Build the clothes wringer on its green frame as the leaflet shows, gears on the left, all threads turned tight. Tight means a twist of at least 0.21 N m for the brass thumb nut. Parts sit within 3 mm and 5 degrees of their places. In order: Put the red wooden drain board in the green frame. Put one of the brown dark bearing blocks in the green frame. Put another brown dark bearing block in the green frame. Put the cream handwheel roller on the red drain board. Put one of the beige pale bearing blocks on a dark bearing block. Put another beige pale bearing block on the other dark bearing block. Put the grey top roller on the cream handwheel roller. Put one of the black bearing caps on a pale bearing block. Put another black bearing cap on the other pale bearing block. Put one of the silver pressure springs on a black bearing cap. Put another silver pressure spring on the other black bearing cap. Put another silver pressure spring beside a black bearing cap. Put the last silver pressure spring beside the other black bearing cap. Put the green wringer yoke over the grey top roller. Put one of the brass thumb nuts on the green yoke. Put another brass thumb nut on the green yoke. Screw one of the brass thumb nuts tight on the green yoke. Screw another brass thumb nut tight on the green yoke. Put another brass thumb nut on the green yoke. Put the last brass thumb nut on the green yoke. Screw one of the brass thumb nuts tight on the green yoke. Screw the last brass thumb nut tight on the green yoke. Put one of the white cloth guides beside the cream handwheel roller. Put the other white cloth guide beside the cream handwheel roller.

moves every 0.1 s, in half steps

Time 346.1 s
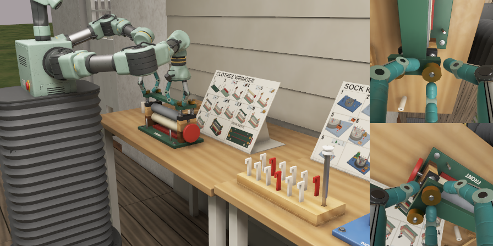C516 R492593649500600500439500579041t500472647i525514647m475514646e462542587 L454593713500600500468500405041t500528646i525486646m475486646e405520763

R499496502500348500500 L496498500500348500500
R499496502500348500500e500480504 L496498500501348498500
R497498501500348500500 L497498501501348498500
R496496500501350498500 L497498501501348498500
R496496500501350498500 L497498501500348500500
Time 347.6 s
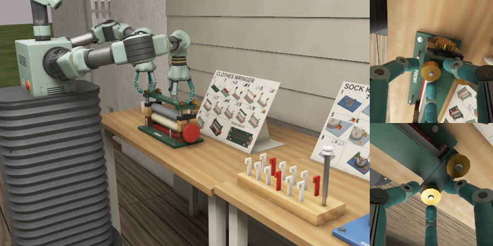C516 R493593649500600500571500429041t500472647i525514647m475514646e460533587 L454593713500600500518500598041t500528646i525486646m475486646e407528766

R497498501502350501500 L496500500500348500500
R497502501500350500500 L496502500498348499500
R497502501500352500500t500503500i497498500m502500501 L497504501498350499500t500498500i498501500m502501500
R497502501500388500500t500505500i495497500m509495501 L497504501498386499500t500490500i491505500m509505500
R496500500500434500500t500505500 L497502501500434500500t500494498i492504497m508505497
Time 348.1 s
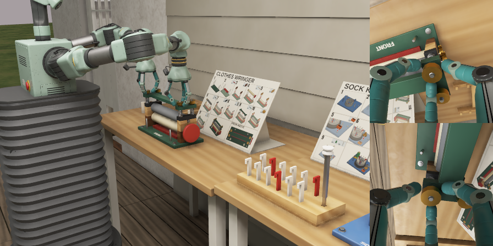C516 R493594650500600500598500520033t500476647i522512647m479512647e460531587 L454594713500600500427500568031t500523646i520488646m480488647e407532767

Rt500505500i495497500m505497500 Lt500499500i499500500m501501500
Ri497498500m502499499 Lt500499500i498501500m502501500
Rt500507497i491495496m510494495 Lt500486495i484509492m517510492
R497496501t500512494i484491491m518490490 Lt500473486i469518479m531518478
Rt500514493i481489489m520488488 Lt500473484i470518477m532518476
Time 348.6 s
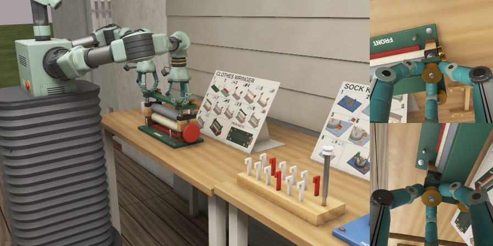C516 R493594649500600500597500526023t500480646i518510646m484509646e460531587 L454594714500600500423500564022t500520645i516491645m484491645e407533767

R497496501500504500500i482490490m519489489 L496496500500504500500t500478488i475515483m526514482
R497494501500538500500 L496494500500538500500t500477488i473516482m527514482
R497494501500582500500e503502504 L496494498500582500500t500475486i470518478m531516478
R496494503501622498500 L496494498500620500500t500473484i469519475m533517475
R496494503501638498500 L496494500500638500500
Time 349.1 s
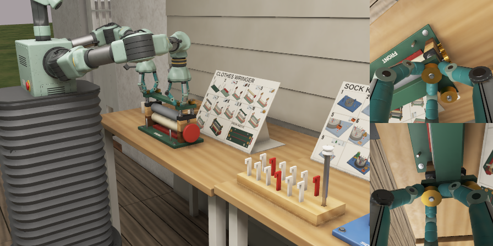C516 R493594649500600500598500480023t500480646i518510646m484508646e460531587 L454594713500600500460500592022t500519645i516490645m483492645e407531767

R496496503501642498500t500514493i481490489m519490489 L497494501500642500500t500472483i468520473m534517473
R497494501500644500500t500516492i479488487m522489487 L497494501500644500500
R497494501500644500500t500518491i476487485m524487485 L497494501498644499500
R499494502500644500500t500519490i475486484m526486483 L497494501498644499500
R499494502500644500500e504508505 L497494501498644499500
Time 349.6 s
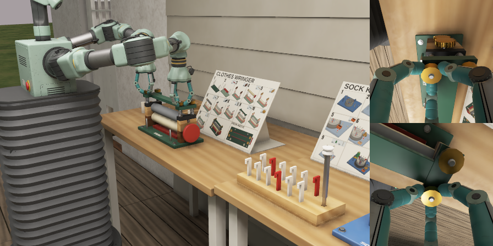C516 R492595649499600500533500406022t500480646i517510646m484508646e461534587 L454594713500600500558500581022t500519645i516490645m484492645e407527766

R499494502498644499500m525487484 L497494501500644500500
R500494500498644499500m526487483 L497494501501644498500
R500494500498644499500 L497494501500644500500
R500494500501644498500 L497494501500644500500
R500494500499644497500 L497494501500644500500
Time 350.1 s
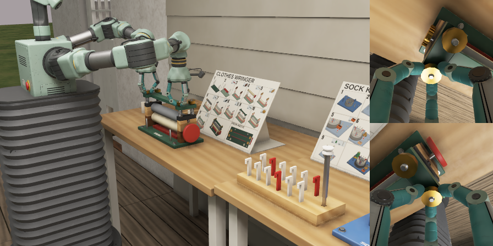C516 R492595650499600500436500423022t500480645i517510646m484508646e461537587 L453595713500600500600500492021t500519645i516490645m484491645e406524765

R498494499499644497500 L497494501500644500500t500473484i468521474m534516474
R498494499498644499500 L497494501498644499500
R498494499500644500500 L497494501500644500500
R499494497500644500500e502508501 L500494500500644500500
R499494497500646500500 L500494500501644498500
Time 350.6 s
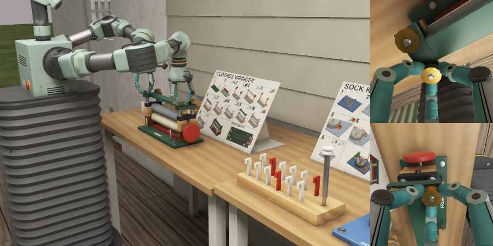C516 R493595650500600500401500516022t500480645i517510646m484509646e462540587 L453595713500600500544500410022t500519645i516490645m484491645e406522764

R496494498498646499500 L500494500498644499500
R496494498500646500500 L498494499498644499500t500474484i469521474
R496494498500644500500t500519490i474486483m526487483 L500494500500644500500
R496494498500644500500 L498494499500644500500
R496494498498644499500 L498494499500644500500
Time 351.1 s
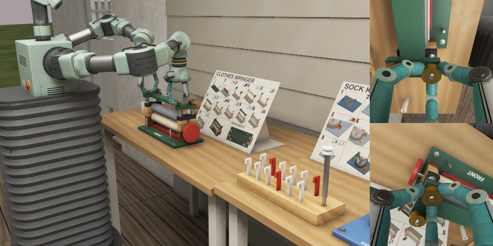C516 R493595650500600500464500593022t500481645i518509646m485509646e462543586 L453595714500600500445500416022t500519645i516490645m483491645e406520763

R496494500497644501500 L498494499498644499500
R496496500500644500500 L498494499498644499500
R496496500500644500500 L498494499500644500500
R496494500500640500500e503512504 L498494499500642500500
R495494502500606500500i473488483m525486484 L499494497500608500500i469521474m534515474
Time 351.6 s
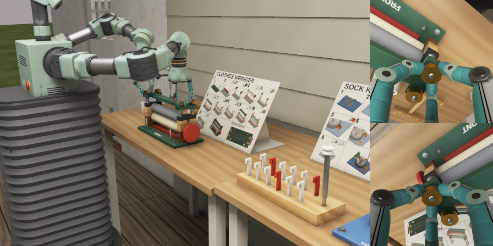C516 R493595649500600500553500585022t500481645i518509646m485509646e462546587 L454595714500600500400500494022t500519645i516490645m484491645e405519763

R495494502500562500500
hold
hold
hold
Rt500516492i476490486m521487487 Lt500476487i472519479m530514479
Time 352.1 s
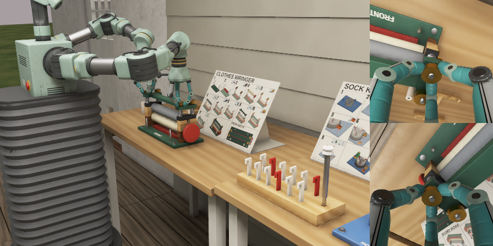C516 R493595649500600500574500567022t500480645i518509646m485509646e462547587 L454595714500600500402500521022t500519645i516491645m484491645e405519763

Rt500507497i489496495m509494495 Lt500490495i487509493m514506493
Rt500499500i501500500m500501500 L496494498t500501500i500500501m499500500
Rt500498500i502501500m499501500 L496494498500500500500t500502500i501499500m499499500
Rt500497500i503501500m498502500 Lt500502500i502498500m498498500
Rt500497500i503501500m498502500 Lt500502499i503498499m498498499
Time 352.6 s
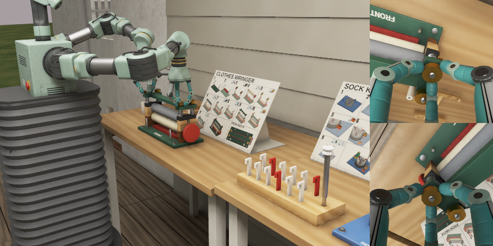C516 R493594649500600500574500568029t500477646i520510646m481511647e462547587 L454594713500600500402500521028t500523646i518489645m481490646e405518762

Rt500494500i505503500m494504499 Lt500504500i505497500m496497500
Rt500496500i504503500m494504499 Lt500505501i505497501m495496501
Rm495503500 Lt500503501i504498501m496497501
Rt500499501m498501501 Lt500502501i503499501
R497498501500498500500m499500501 L497498501500498500500
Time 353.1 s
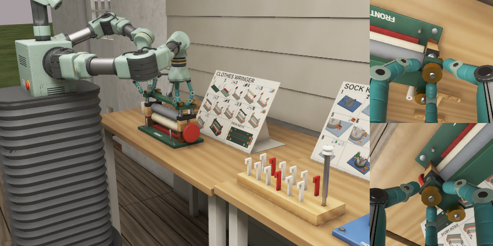C516 R493594650500600500574500568040t500472646i525513646m475515646e462547587 L454594713500600500402500521040t500528647i524486646m476486646e405518762

R497496501500462500500i500501500 L496496500500464500500
R497492501500418500500 L496492500500418500500
R497490501500378500500 L496490500499378497500
R497488501500362500500 L497490501501362498500
R496492500500358500500 L497492501501358498500e503512504
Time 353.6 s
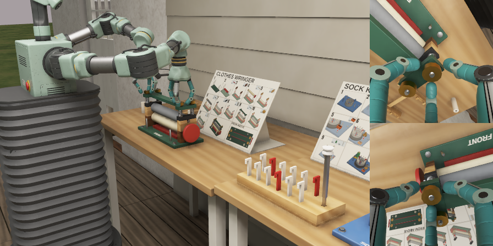C516 R493593650500600500516500599041t500472647i524514646m475514647e462545587 L454593713500600500410500457040t500528647i524486646m476486646e405518763

R497494501500358500500 L497496501500356500500e504512502
R497496501500356500500 L497496501498356499500
R497496501500356500500 L497496501498356499500
R497494501501356498500 L497496501500356500500
R496496500501356498500 L496498500500356500500
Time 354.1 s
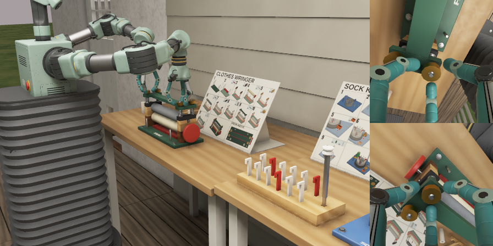C516 R493593650500600500423500564041t500472647i524514646m475514647e462541587 L454593713500600500492500400040t500528647i524486646m476486646e405520763

R497496501500356500500 L496498500500356500500
R497498501500356500500e500480504 L496498500501356498500
R497496501500356500500 L496498503501356498500
R497496501500358500500 L496498503500358500500
R496496500500358500500 L497498501500358500500e505520503
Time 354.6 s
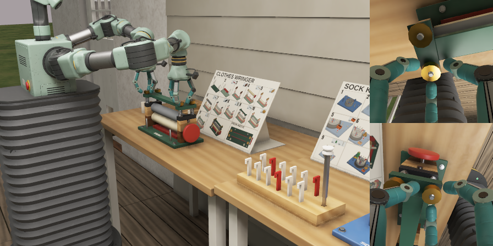C516 R493593650500600500406500467041t500472647i524514646m475514647e461538587 L454593713500600500581500442040t500528647i524486646m476486646e406521764

R496496500500356500500 L497496501500358500500
R497496501500356500500 L497496501500356500500
R497496501500356500500 L497496501500356500500
R497496501500356500500 L496498500500356500500
R496498500502356501500 L496498500500356500500
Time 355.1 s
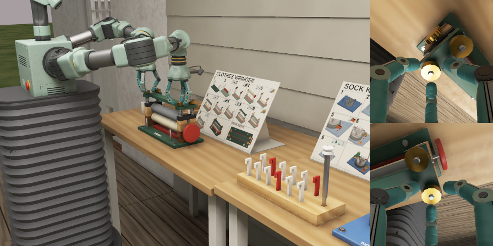C516 R493593650500600499480499402041t500472647i524514646m475514647e461535587 L454593713500600500592500540040t500528647i524486646m476486646e406524765

R497498501502356501500 L496498498501356498500
R498498499502356501500 L498498499501356498500
R498496499500356500500e499480506 L497498501500356500500
R497496501501356498500 L497498501500356500500
R497496501501358498500 L496498500500356500500
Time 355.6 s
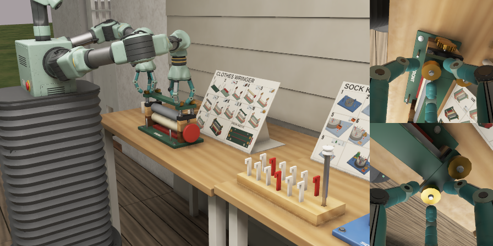C516 R493593649500600500567500426041t500472647i524514646m475514647e460532587 L454593713500600500523500597040t500528647i524486646m476486646e407527766

R496498503500358500500 L496500500500358500500
R497500501500356500500 L496502500500358500500
R497504501500358500500t500503500i498499501m503499500 L497504501500360500500t500497500i498501500m501501500
R498502499500394500500t500506500i492495501m505497500 L497502501500392500500t500495500i496502500m508505500
R496500500500438500500i494497500 Lt500495500
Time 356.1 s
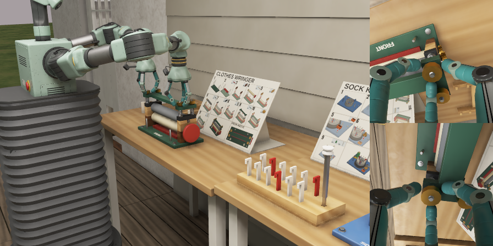C516 R493594650500600500598500521033t500476647i521512647m478513647e460530587 L454594713500600500427500569033t500525647i522488646m479488646e407531766

Rt500506500i494497500m505497500 Lt500495500i496502500m504502500
Rt500505500m505497500 L497498501501496498500t500495500i496502500m503502500
Rt500506498i492495497m507496497 Lt500499500i496502500m500500501
Rt500513494i482489490m516491491 Lt500496498i497502498m504502498
Rt500515492i479487487m520489488 Lt500484492i483510490m519511489
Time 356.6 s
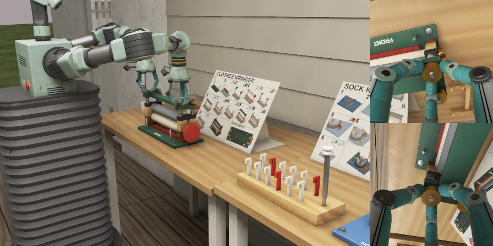C516 R493594650500600500597500526023t500481646i516510647m483511646e460530587 L454594713500600500424500565026t500522647i518490646m483490646e407531767

R498496499500504500500t500512494i483489490m516491491 L497498501500502500500t500478489i476514485m526515483
R497496501500538500500i484490491m514491492 L497496501498538499500t500481491i480511488m521513487
R497496501500582500500 L497496501498582499500t500479489i477512486m524514484
R497496501500622500500t500513493i482489489m515490491 L497496501500622500500t500480490i478511487
R497496501498638499500t500514493m516489491 L497496501500638500500t500478488i475513484m526516482
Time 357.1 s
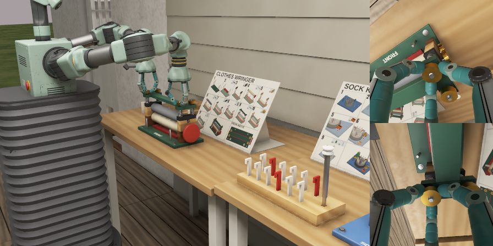C516 R493594650500600500598500480023t500481646i516510646m483510646e460531587 L454594713500600500460500592022t500520646i517491645m484490646e407530767

R496496500498644499500t500515492i480488488m518488489 L497496501500642500500t500476487i473514482m528517480
R496496500498644499500t500517491i478487486m520487487e504506505 L498494499500644500500
R496494500500644500500t500518491i477486485m521486487 L498494499500644500500
R497494501500644500500 L498494499500644500500
R497494501500644500500i476485484m522486486 L498494499500644500500
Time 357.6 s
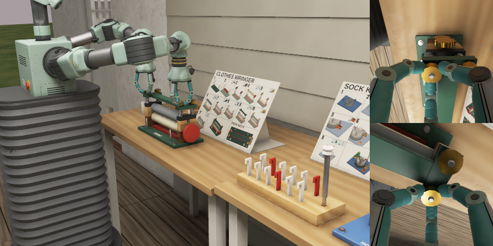C516 R493594650499600500533500406022t500481646i516510646m483510646e461533587 L453594714500600500558500581022t500519646i517491645m484490646e406526765

R497494501500644500500m521486486 L498494499498644499500
R497494501498644499500 L498494499498644499500
R497494501498644499500 L498494499498644499500t500478488i473513483m526518481
R497494501498644499500 L498494499500644500500
R497494501501644498500 L498494499500644500500
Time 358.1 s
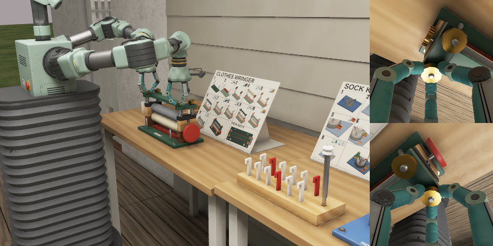C516 R493594650499600500436499423022t500481646i516510646m483510646e461537587 L454594714500600500600500491022t500519646i516490645m484490646e406523765

R497494501501644498500e502508501 L498494499500644500500
R497494501500644500500 L496494498500644500500
R497494501500644500500 L496494498498644499500
R497494501500644500500 L496494498498644499500t500479489i475514484
R497494501498644499500 L496494498498644499500
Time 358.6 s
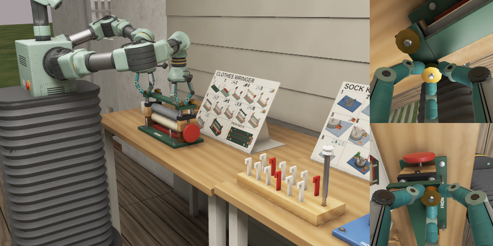C516 R493594649500600500401500516022t500481646i516510646m483510646e461539586 L454594714500600500544500410022t500519646i516490645m484490646e406521764

R497494501498644499500 L496494498500644500500
R497494501500642500500 L496494498500644500500
R497494501500642500500 L496494498500644500500
R497494501500644500500 L496494498500644500500
R497494501500644500500i477485485m520485487 L496494498498644499500
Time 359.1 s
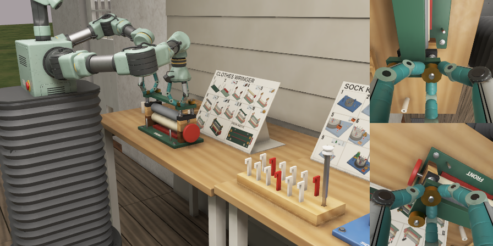C516 R492594650500600500463500593022t500481646i516510646m483510646e462543587 L454594713500600500445500417022t500519646i516490645m483490646e405520763

R497494501498644499500 L496494500500644500500i476513484m526517481
R497494501500644500500e503510504 L497494501500644500500
R497494501500644500500 L497494501500644500500
R498494499500642500500 L497494501500642500500
R498494499498606499500 L497494501498608499500t500479489i477513485
